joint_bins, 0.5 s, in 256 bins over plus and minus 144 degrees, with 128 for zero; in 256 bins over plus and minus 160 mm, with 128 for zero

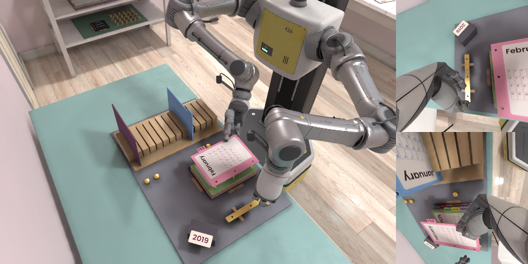R joints 103 22 -85 96 -121 60 72, 601 201 92, 80 58 -16, -9 -14 -99, 0, tips 18 46 133, 18 57 135, 7 48 67, -11 47 60. L joints 65 69 -46 92 86 -104 61, 635 402 94, -51 -23 -83, -75 -36 56, 32, tips 15 -27 134, 25 -75 135, 7 -75 135, -11 -44 71. Torso joints 520. Base. Camera 1092 633 853, -43 -51 -75, -77 64 1

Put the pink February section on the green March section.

127 128 128 128 127 128 129 0 128 127 128 128 128 128 128 128 128 128 128 128 128 128 128 128 128 128 128 80 128 128 128 128 128 128 128 128 128 128 128 128 128 128 128 128
